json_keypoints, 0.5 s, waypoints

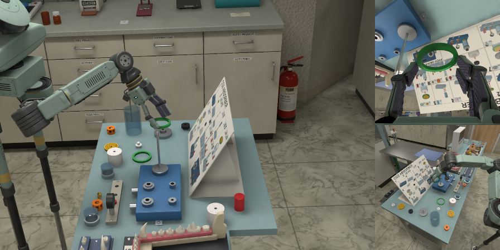R 728 -20 210, 53 -2 -85, 16 98 8, 72. Base. Camera 1231 -1505 1090, -23 83 -50, 97 24 -3
{"arm": {"points": [664.0, -17.0, 310.9, 720.6, -65.0, 206.0, 735.5, 25.8, 213.0]}, "base": [0.0, 0.0, 0.000]}

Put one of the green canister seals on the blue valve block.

{"arm": {"points": [681.4, -105.9, 332.1, 738.1, -153.7, 227.4, 753.0, -64.2, 234.1]}, "base": [-0.1, -0.2, 0.000]}
